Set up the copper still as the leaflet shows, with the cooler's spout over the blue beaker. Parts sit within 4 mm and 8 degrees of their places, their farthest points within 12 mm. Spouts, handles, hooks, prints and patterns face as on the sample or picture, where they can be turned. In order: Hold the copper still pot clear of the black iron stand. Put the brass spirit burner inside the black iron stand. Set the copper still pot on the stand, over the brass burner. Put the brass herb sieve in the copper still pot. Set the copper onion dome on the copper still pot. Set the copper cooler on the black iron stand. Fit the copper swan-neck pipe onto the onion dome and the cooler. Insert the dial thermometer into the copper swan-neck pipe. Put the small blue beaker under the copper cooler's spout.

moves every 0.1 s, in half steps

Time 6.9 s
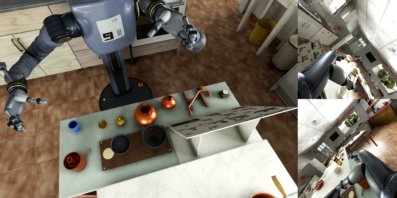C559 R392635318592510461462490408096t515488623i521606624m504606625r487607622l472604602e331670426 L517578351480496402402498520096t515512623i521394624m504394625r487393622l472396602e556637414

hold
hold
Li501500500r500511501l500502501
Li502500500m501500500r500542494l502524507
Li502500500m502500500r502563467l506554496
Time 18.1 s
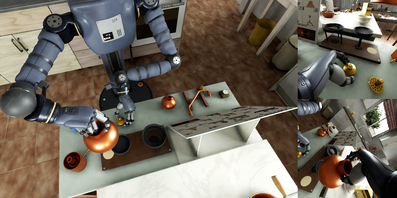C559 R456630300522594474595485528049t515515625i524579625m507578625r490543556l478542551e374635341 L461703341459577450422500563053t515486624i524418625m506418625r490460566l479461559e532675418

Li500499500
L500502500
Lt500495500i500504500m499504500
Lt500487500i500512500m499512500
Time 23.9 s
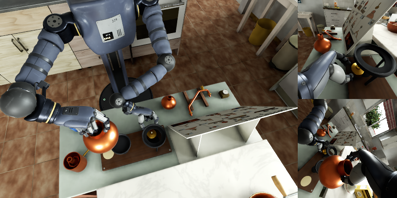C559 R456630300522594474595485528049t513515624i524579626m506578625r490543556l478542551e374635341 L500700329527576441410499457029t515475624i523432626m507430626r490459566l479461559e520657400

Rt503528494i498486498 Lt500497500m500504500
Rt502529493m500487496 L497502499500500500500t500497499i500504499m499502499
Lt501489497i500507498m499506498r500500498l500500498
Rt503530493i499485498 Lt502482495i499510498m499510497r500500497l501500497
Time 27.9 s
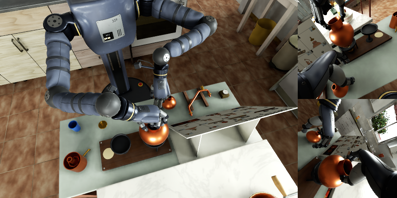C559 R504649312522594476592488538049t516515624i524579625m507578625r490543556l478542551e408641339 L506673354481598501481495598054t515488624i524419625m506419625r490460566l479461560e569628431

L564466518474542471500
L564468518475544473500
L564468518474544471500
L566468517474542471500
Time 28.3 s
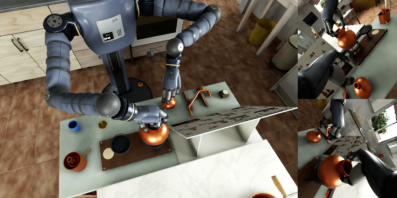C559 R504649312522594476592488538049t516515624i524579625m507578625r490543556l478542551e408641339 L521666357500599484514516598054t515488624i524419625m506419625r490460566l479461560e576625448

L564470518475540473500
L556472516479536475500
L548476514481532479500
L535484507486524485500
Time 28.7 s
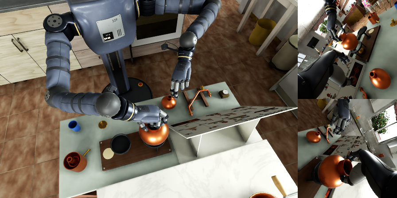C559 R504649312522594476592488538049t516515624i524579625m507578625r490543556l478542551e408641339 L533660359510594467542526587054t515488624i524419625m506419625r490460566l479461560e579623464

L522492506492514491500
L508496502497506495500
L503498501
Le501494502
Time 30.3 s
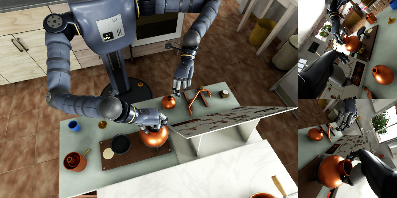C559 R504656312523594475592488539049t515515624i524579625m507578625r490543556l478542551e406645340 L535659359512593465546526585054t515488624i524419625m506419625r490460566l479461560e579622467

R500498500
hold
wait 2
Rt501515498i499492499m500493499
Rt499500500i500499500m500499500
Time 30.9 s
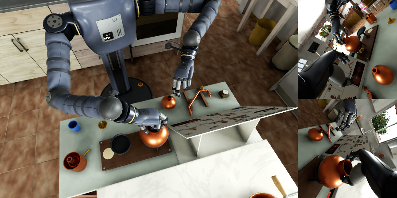C559 R504656312523594475592488538050t515514624i524580625m507579625r490543556l478542551e406645340 L535659359512593465546526585054t515488624i524419625m506419625r490460566l479461560e579622467

Rt500499500i500502500m500501500
Rt500498500i500503500m500503500
Rt500498500i500504500m500504500
R500500500t500492500i500507500m500508500r500499502l500499501
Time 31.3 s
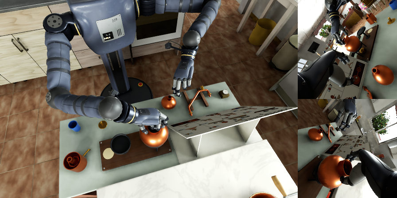C559 R504656312523594475592488538057t514511625i524583625m507582625r490543556l478542551e406645340 L535659359512593465546526585054t515488624i524419625m506419625r490460566l479461560e579622467

Rt500492500r500497503l501498505
Rt500495500r500498506l500499503
Rr500499504l501499505
Rr500500503l501499504
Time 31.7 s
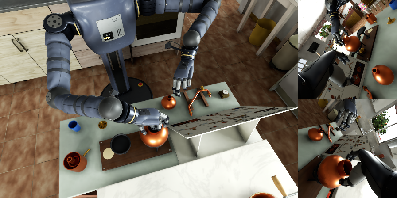C559 R504656312523594475592488538069t514505625i524588625m507588625r490540562l478540556e407645340 L535659359512593465546526585054t515488624i524419625m506419625r490460566l479461560e579622467

Rr500500502
Rr500500502l500499502
R498494501t501501500r500500502l500500502
R498486501r500500502
R493470504t500507500i499492500m500492500r500500502
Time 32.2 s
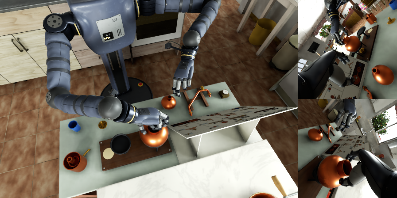C559 R504655312523594475592488538068t515505625i524588625m507588625r490540565l479539559e407644340 L535659359512593465546526585054t515488624i524419625m506419625r490460566l479461560e579622467

R484454512t500511500i499488500m500488500
R465464523501500502500t500511500i500489500m500489500
R439498538t500503500i500495500
R424522547503500501500t500503500i500498500
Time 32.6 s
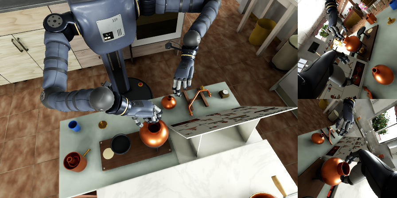C559 R497649317522594475592489538046t515516625i524576626m507576626r490540566l479539560e400644339 L535659359512593465546526585054t515488624i524419625m506419625r490460566l479461560e579622467

R417532549504500502500t500499500
R418534551t500507499i500495499m499496499r500500499l500500499
R421536551502500503500t500502500i500499500m499500500r500501500l500499500
R420536550502500503500t500507499i500497500m500497499l500500499
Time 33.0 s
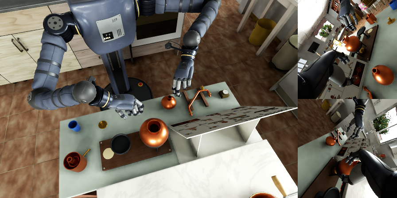C559 R479656328521595476592490538039t515519624i524573625m506574625r490540565l478539559e381651343 L535659359512593465546526585054t515488624i524419625m506419625r490460566l479461560e579622467

R417536544504500502500t500499500i500502500m500502500r500500501l501500500
R416540538505500504500
R416544531i500502500
R415546522502500503500
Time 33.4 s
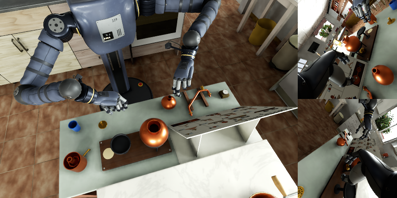C559 R463664336519596478592491538041t515519624i524575625m506575625r490540566l479539559e361653352 L535659359512593465546526585054t515488624i524419625m506419625r490460566l479461560e579622467

R415550513503500505500
R415552506503500505500e409468551
R417552500503502505500
R427552499
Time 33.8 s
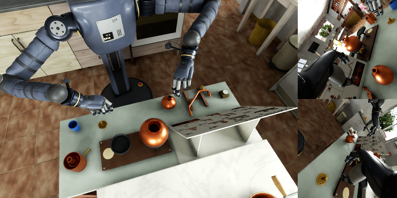C559 R442676339515597479593493537042t515519624i524575625m506575625r490540566l479539559e341647363 L535659359512593465546526585054t515488624i524419625m506419625r490460566l479461560e579622467

R443550499504500502500
R466544497 L500500500
R486534496
R498520497
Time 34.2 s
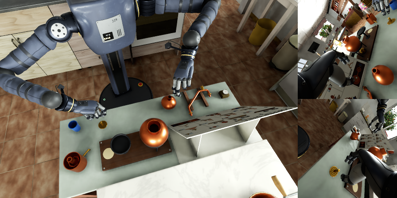C559 R434685338515597481593493537042t515518624i524575625m506575625r490540566l479539559e334643369 L535659359512593465546526585054t515488624i524419625m506419625r490460566l479461560e579622467

R502508499
hold
hold
hold
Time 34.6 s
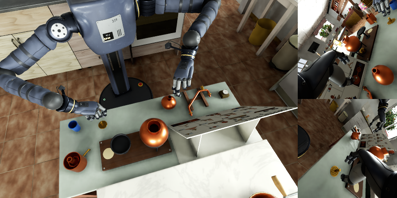C559 R434687338514597481593493537042t515518624i524575625m506575625r490540566l479539559e334643369 L535659359512593465546526585054t515488624i524419625m506419625r490460566l479461560e579622467

R499506498t500508500i500492500m500492500
R501516497t500512500i500488500m500489500
R502530496498500501500t500508500i500492500m500492500
R504542495t500504499i500499499m500499499r500500499
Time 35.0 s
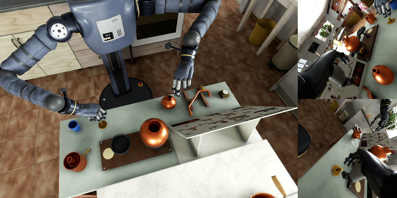C559 R434691337514597480593494537022t515528624i524565625m506566625r490540566l479539559e335645369 L535659359512593465546526585054t515488624i524419625m506419625r490460566l479461560e579622467

R504544495t500501500i500498500m500498500r500500499
R501538495i500498500m500499500
R501528497t500505499i500496500m500497500r500500499l500500499
R502518499t500502500i500499500m500498500r500500501l500500501
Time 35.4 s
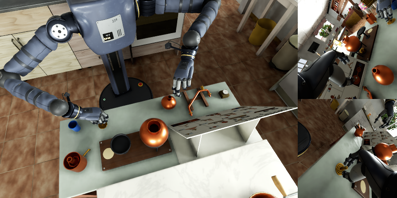C559 R435699337514597480593494537018t515531624i524563625m506564625r490540565l479539559e336649370 L535659359512593465546526585054t515488624i524419625m506419625r490460566l479461560e579622467

R500508500t500502500i500499500m500499500r500500501l499500500
R500502500t500499501m500499501l500500501
Rt500502500i500498500m500499500r500500499l500500499
Ri500498500m500497500r499500500l501500500
Rt500504500i500496500m500495500r499500500
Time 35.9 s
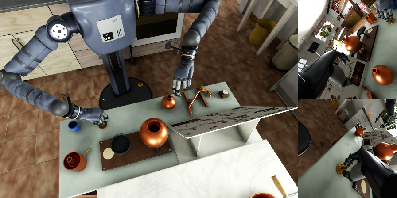C559 R435700336514597480593494537014t515533624i524561625m506562625r490540566l479539559e336649370 L535659359512593465546526585054t515488624i524419625m506419625r490460566l479461560e579622467

Ri500496500r500500501
Rt500503500i500496500m500495500
Rt500504500i500496500m500495500
Ri500496500m500495500
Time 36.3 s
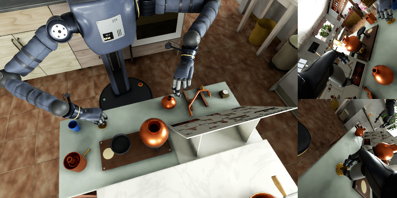C559 R435699336514597480593494537006t515536624i524556625m506556626r490540567l479539559e336649370 L535659359512593465546526585054t515488624i524419625m506419625r490460566l479461560e579622467

Rt500499500i500495500m500500499
Ri500495500m500501499
Rt500505499i499499500m500497499r500500499
Rt501511497i499499498m500494498r500500497l500500498
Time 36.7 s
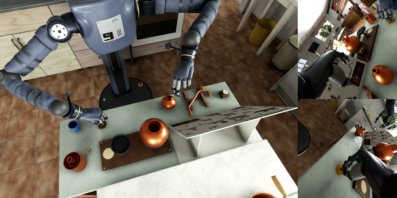C559 R435699336514597480593494537004t515535625i524553626m506556625r490540566l479539559e336649370 L535659359512593465546526585054t515488624i524419625m506419625r490460566l479461560e579622467

Rt501509498i499500499m500495499l500500497
Rt501509497i499498498m500495498r500500497
Ri499497499r500500497l501500497
Rr500500497
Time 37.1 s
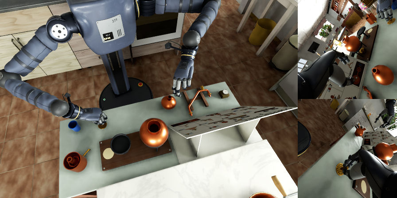C559 R435699336514597480593494537003t516537624i523555625m506556626r490540562l479539556e336649370 L535659359512593465546526585054t515488624i524419625m506419625r490460566l479461560e579622467

Rr500500497l501501498
R500498500t499508498r500500497l500501498
R500488500m499494498l500500498
R502474499r500501498l500500498
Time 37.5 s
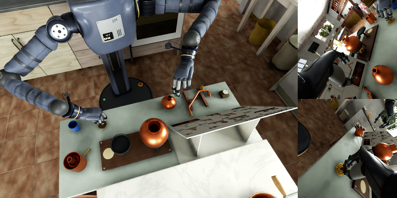C559 R435699336514597480593494537003t516537624i523555625m506556626r490540559l479540553e336649370 L535659359512593465546526585054t515488624i524419625m506419625r490460566l479461560e579622467

R514454496
R529436490
R548426483m500495497r500501499l500501499
R564422479t499509497m500494497
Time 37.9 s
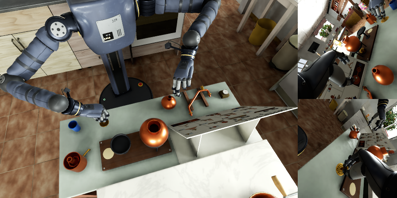C559 R443684334514597480593494537003t516537624i523554625m506555626r490541558l479540552e342650364 L535659359512593465546526585054t515488624i524419625m506419625r490460566l479461560e579622467

R570420477t499510497i500496499r499501499l500501499
R570418477t499511496m500493496r499501499l500501499
R568418478498500501500
R570420477r500501499
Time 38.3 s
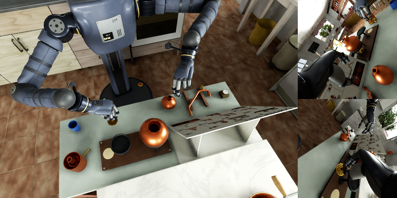C559 R456668329514597480593495537002t516537624i524553625m506555625r490542557l478542551e360652352 L535659359512593465546526585054t515488624i524419625m506419625r490460566l479461560e579622467

R574424475
R575428474
R580432474
R584438474498500501500
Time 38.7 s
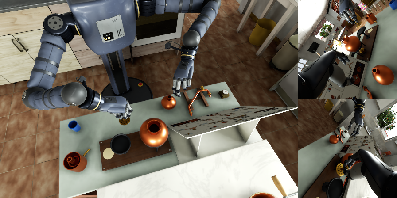C559 R475651323513597480593495537002t516537624i524553625m506555625r490542556l478542551e380646342 L535659359512593465546526585054t515488624i524419625m506419625r490460566l479461560e579622467

R586442472
R589446470
R591450469
R588456471
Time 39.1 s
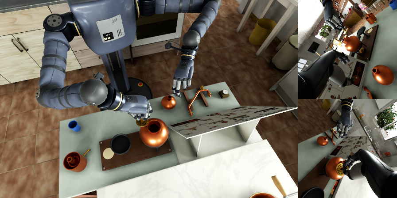C559 R494639316512597480593496537002t516537624i524553625m506555625r490542556l478542551e403636338 L535659359512593465546526585054t515488624i524419625m506419625r490460566l479461560e579622467

R572480476
R553504483498502501500
R526520489
R507524496499500498500
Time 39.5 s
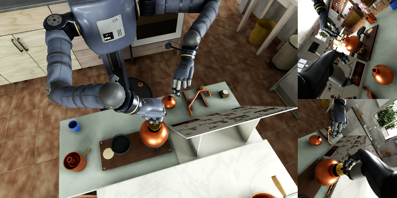C559 R504640313511597479593497536002t516537624i524553625m506555625r490542556l478542551e414631339 L535659359512593465546526585054t515488624i524419625m506419625r490460566l479461560e579622467

R497516499
R497506499
hold
hold
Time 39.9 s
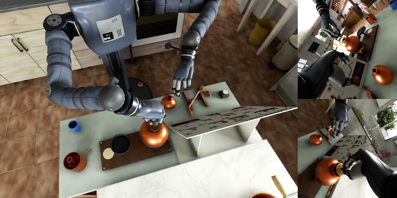C559 R504642313512597479593496537002t516537624i524553625m506555625r490542556l478542551e414633339 L535659359512593465546526585054t515488624i524419625m506419625r490460566l479461560e579622467

R500504500503500501500
R500510500504500502500
R502518499504500502500
R502524499504500502500
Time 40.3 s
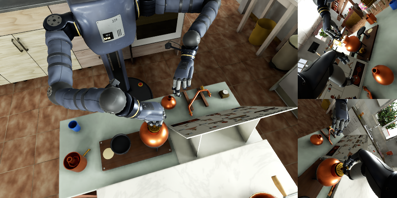C559 R504644313511598481593497537002t516537624i524553625m506555625r490542556l478542551e414634339 L535659359512593465546526585054t515488624i524419625m506419625r490460566l479461560e579622467

R500526500
R498524501
R498520501
R500516500
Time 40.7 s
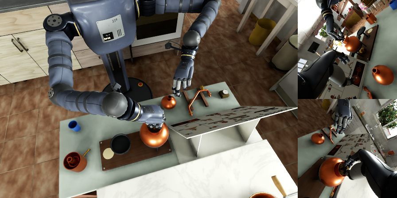C559 R504650313510598482593497536002t516537624i524553625m506555625r490542556l478542551e414637339 L535659359512593465546526585054t515488624i524419625m506419625r490460566l479461560e579622467

R500510500
hold
hold
Rt499508497i499498499m500494497 L497504502500506500500
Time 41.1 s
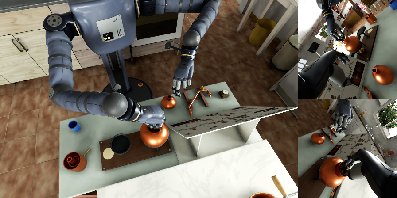C559 R504650313510598482593497536002t516538624i524553625m506555625r490542556l478542551e414637340 L535659359512593464547526584054t515488624i524419625m506419625r490460566l479461560e579622467

Rt499503499i500499499m500498499 L492510507501512497500
Rt500499500i500501500m500501500 L485518514504522495500
Rt500498500i500502500m500502500 L478524518505534492500
Rt500497500i500504500m500503500 L474530522506544490500
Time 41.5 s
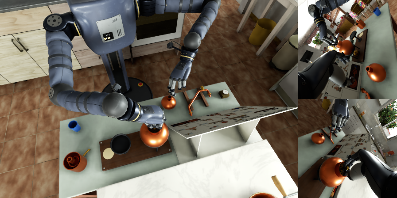C559 R504651313510598482593497536006t516535624i524555625m506557625r490542556l478542551e414637340 L531663363509593465564522574054t515488624i524419625m506419625r490460566l479461560e579622467

Rt500496500i500505500m500504500 L470536527506550490500
R500492500t500494500i500509500m500507500r500500503l500499504 L471540522504544491500e499504487
R497478502t500497500i500506501m500504500r500499504l500499503e495482496 L479542515503534494500
R486464499501508497500t500490500i500512500m500511500r500498507l501498505 L490534506502520496500
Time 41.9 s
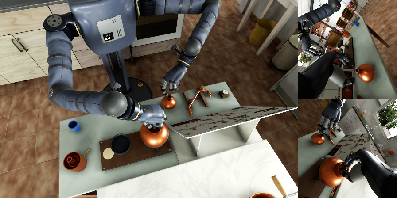C559 R504648313510598482593497536018t515530624i524563625m506563625r490542559l478541554e413636339 L526672367504594466584515552054t515488624i524419625m506419625r490460566l479461560e579623465

R472460496500518493500t500483500i500517500m500517500l500500503 L497526499
R454482490501534490500t500477500i500523500m500522500r500500503l500500503 L499514498
R437506484501546486500t500474500i500525500m500525500r500500502l500500502
R429522482501552483500t500476499i499523500m500526500r500500502
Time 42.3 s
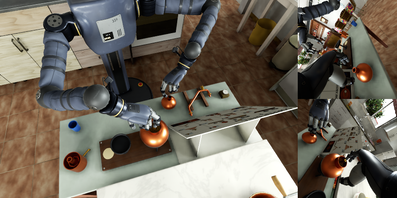C559 R493646310514597479599488509074t515503625i524592626m506591626r490541564l478540557e401639338 L526675367504594466585515551054t515488624i524419625m506419625r490460566l479461560e579624464

R427526483501552483500t500483499i499516500m500520500l500500501
R429526482503552485500t500489498r500500501l500500501
R432524482503552485500t500495499i500504499 L501500502
R432524482501552483500
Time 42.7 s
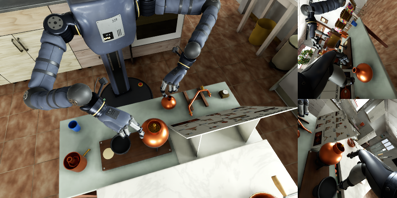C559 R477651306516595474592476470096t515488623i523604625m506607626r490541565l478540558e381647342 L526675367504594466584515551054t515488624i524419625m506419625r490460566l479461560e579624465

R430526483501552483500
R430526483503552485500l501499501
R433524484503552485500
R441522483503546485500
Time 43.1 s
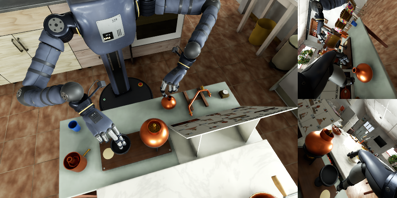C559 R464656303517594469573467441096t515488623i523606624m506607626r490541566l479539559e367653349 L526675367504594466584515551054t515488624i524419625m506419625r490460566l479461560e579624465

R452518486502538487500 L500500500
R464512491500526493500
R479508496501516497500
R492504498
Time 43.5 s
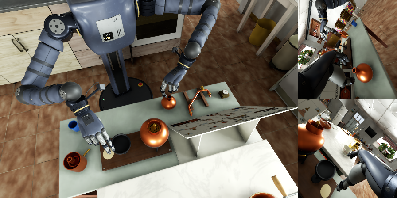C559 R456659301517593466556463426096t515488623i523606624m506607626r490540566l479539559e362656353 L526675367504594466584515551054t515488624i524419625m506419625r490460566l479461560e579624465

hold
R500500500500500500500
hold
L500502500t500494500i500504500m500504500
L499510498t500488500i500511500m500511500
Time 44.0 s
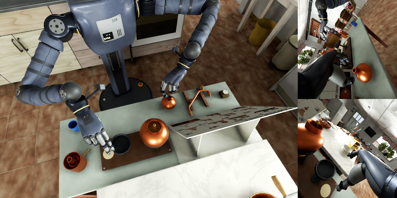C559 R456659300517593466556463426096t515488623i523606624m506607626r490540566l479539559e362656353 L526675367504594466584515551049t515485624i524421625m506421625r490460566l479461560e579625464

L498522497t501493500i500503500m500502500l500500499
L499536494501500497500t500499500i500502500m500502500l501500500
L500546493t500499500i500501500m500502500l501500500
L500538493t500492499i500506499m500506499r500500499l500500499
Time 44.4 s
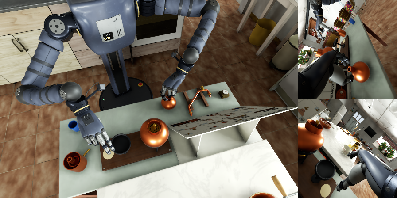C559 R456659300517593466556463426096t515488623i523606624m506607626r490540566l479539559e362656353 L525683365505594466585514551038t515479624i524426625m506427625r490460566l479461559e579627462

L500526496t500498500i500503500m500502500r500501500l499500500
L499512498t500496500i500502500m500502500r500500499
Lt501490498i499506499m500505499r500500498l500500499
Lt500498500i500501500m500501500r500499500l501500500
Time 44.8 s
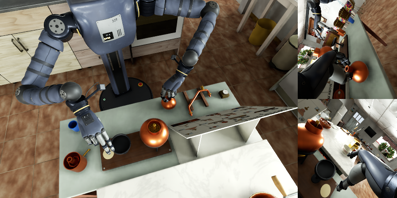C559 R456659300517593466556463426096t515488623i523606624m506607626r490540566l479539559e362656353 L525685365505594466585514551024t516471623i523432625m506431624r490460564l478461559e578629461

Lt500493498i500504499m500504499r500500499l501500499
Lt501489497i500506499m500506499r500500497l501499497
Lt501483495i499509498m500509498r500500497
Li499508498r500500497
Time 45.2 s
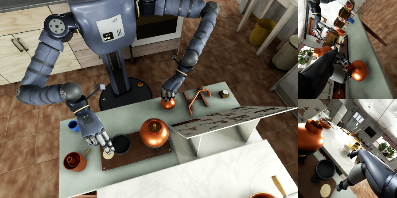C559 R456659300517593466556463426096t515488623i523606624m506607626r490540566l479539559e362656353 L525685365505594466585514551015t516465622i523435624m506436624r490460562l479460556e579629461

Lt501486496i499510498m500507498r500500497l500500498
Ll500500498
Lt502485495m499507497r500500497l500499498
Li498511497m499508497r500499497l500499498
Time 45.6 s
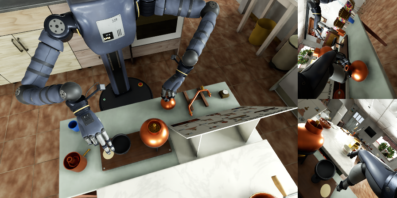C559 R456659300517593466556463426096t515488623i523606624m506607626r490540566l479539559e362656353 L525685365505594466585514551014t515466623i524436625m506436624r490460559l479459553e579629461

Lt502484494l500499498
hold
L500490500r500499499l500499498
L500474500
L498450492
